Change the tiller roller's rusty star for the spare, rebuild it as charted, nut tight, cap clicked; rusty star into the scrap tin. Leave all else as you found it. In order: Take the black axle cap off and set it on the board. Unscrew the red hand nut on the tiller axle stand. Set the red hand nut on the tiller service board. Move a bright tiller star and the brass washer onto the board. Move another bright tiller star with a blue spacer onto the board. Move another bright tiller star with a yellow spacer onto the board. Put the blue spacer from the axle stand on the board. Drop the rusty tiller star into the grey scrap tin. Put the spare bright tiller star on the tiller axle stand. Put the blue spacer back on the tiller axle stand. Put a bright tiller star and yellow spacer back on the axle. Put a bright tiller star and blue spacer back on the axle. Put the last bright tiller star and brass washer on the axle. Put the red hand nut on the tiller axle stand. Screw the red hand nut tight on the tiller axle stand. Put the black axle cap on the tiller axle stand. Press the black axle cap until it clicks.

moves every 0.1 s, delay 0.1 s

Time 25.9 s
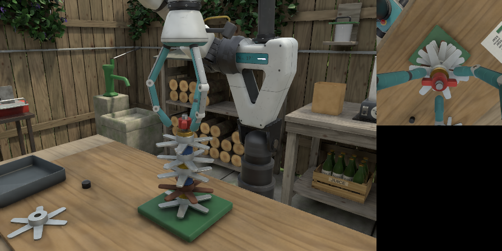C517 R499538383500600500450500414047t500472699i527515700m474515700e466456468

Rt500511500i489494500m510494500
Rt500505500i494496500m506497500
R501499500500490500500t500506499i493496498m507496498
R501499500500468500500t500511496i487493495m513492495e490512498
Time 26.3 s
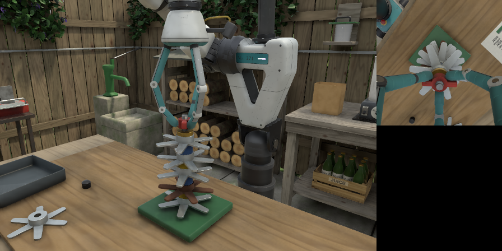C517 R499538383500600500450500413025t500481700i516509700m483510700e466456468

R501498500500447500500t500513495i486492494m515492494
R501498501500436500500t500513496i485491494m517491494e484522495
R500497501500433500500t500512496i484491494m518490493
R500497501500433500500t500514496i482490493m520488492e487522494
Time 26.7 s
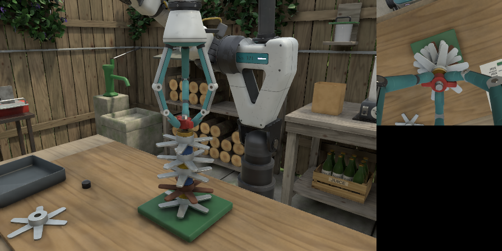C517 R499538383500600500511500401021t500484698i514508699m484510699e462461467

R500496500501433500500t500516494i480489491m522486490
R500496500500433501500t500517494i479488490m523485490e490521495
R501497500500443500500i478489490e493517495
R501499500500465500500t500516495
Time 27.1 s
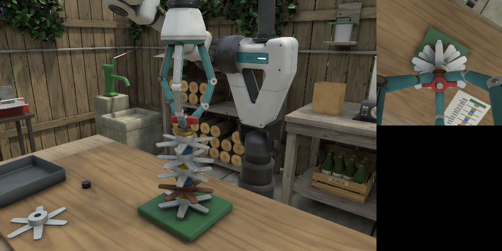C517 R499537384500600500580500440020t500485698i513507698m485510699e458469466

hold
R502499500500496501500t500513496i482490493m519486492
Rt500515495i480489491m521484490
Rt500513496i482490493m519485492
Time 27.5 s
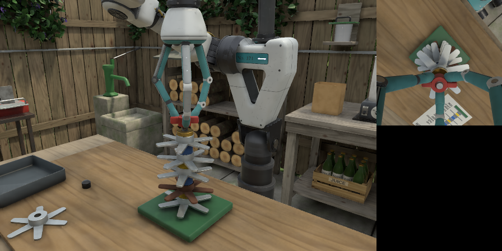C517 R499537384500600500591500459020t500485698i513508698m485510699e457471465

R501492500t500510497i486493495m515488494
R501478500
R500464501
R496457504500501500500t500511497i484492494m517487493
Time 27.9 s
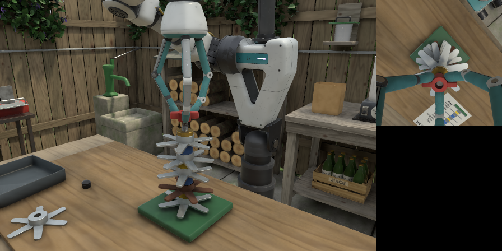C517 R499533384500600500591500459020t500485698i514508699m484510699e457470465

R488463511500503500500t500513496i482491493m520486492
R476478522500507500500t500511497i486493495m516489494e487491524
R464493531500510500500e476497535
R455504538501512500500m516488493e469504544
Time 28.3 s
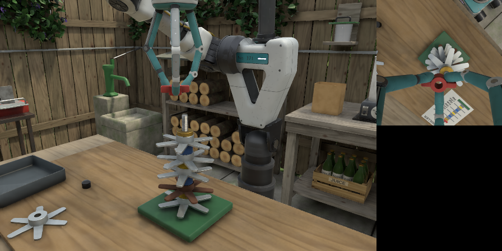C517 R493522388500600499589500454020t500484699i513508699m484509699e457466470

R452512541501514500500e468509546
R453520541501515500500e469513547
R455527539500515500500e470517547
R459534536500516500500e473520543
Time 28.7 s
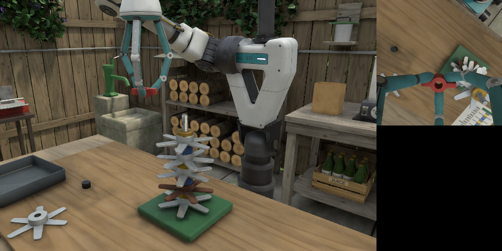C517 R475527403500600500580500440020t500484699i513508699m484509699e446468486

R462540533501517500500e476523540
R465545530501517500500e479525537
R467548529500517501500e481526537
R467550528500517501500e483527535
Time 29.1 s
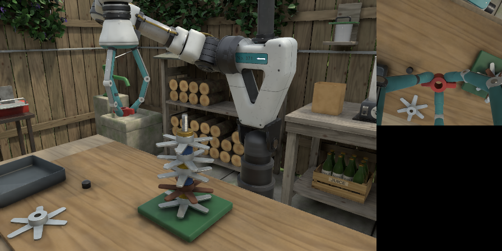C517 R461542415501600500565500424020t500484699i513508699m484509699e437475501

R468549528500517501500e485527536
R468550528500517500500e487529533
R468550528500517500500e489529533
R470552527500517500500e491528532
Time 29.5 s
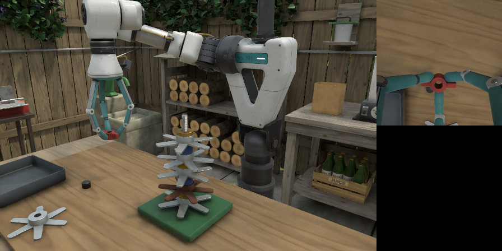C517 R450558424500600500550500413020t500484699i513508699m484509699e431484513

R475552522500514500500
R484550514500509501500
R493544507
R499532502
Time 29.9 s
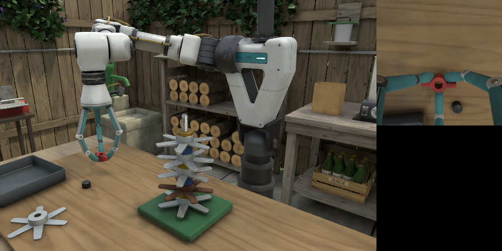C517 R440577432500600500534500406020t500484699i513508699m484509699e428494522

R501518501
R501507500
hold
hold
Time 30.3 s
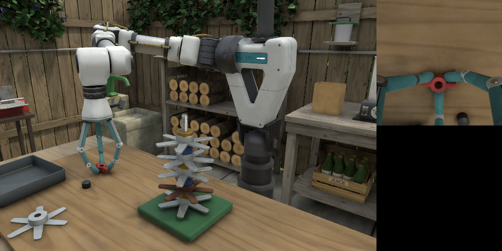C517 R439587433500600500533500406020t500484699i513508699m484509699e428499522

hold
R502499500
hold
hold
R501499500
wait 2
R501500500t500506498i493496497m509493496
Rt500501500i499500500m501499500
Rt500499500i501500500m499500500
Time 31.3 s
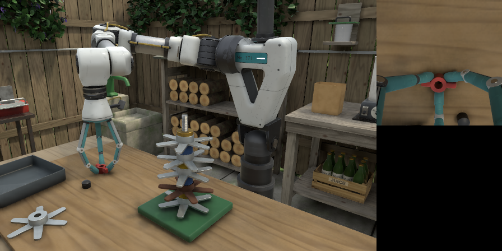C517 R439587433500600500533500406020t500484699i513508699m484509699e427499522

Rt500498500i501501500m499501500
Rt500498500i502501500m499501500
R502496500t500497500i502502500m498501500
R502484500t500492500i508505500m494504500
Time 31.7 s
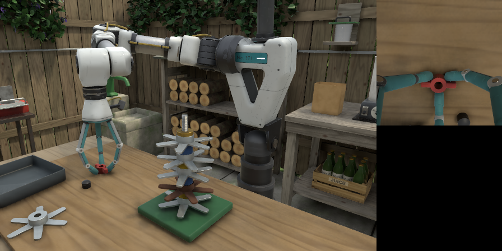C517 R439587433500600500533500406025t500481699i515509699m482510699e427499522

R504469498t500489500i511506500m491505500e502486502
R510456493m493504500e504479495
R518449486t500495501i505503501e505476488
R526448479e506475480
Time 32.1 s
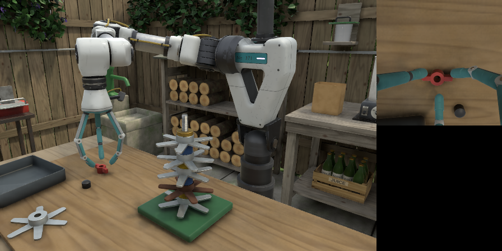C517 R440579432500600500533500406047t500470699i525515699m474515700e428495522

R532450475e508474472
R535451472e510473469
R536452472e512473468
R535453472e513475469
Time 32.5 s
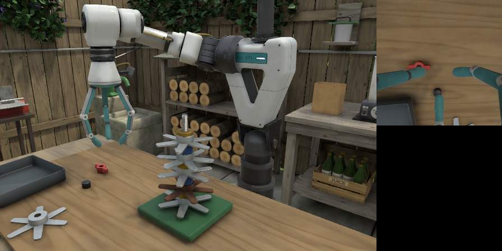C517 R450561424499600500533500406050t500468700i527516700m473516700e431485513

R535453473e515475469
R535453472e517475469
R536454471e520474468
R539459469
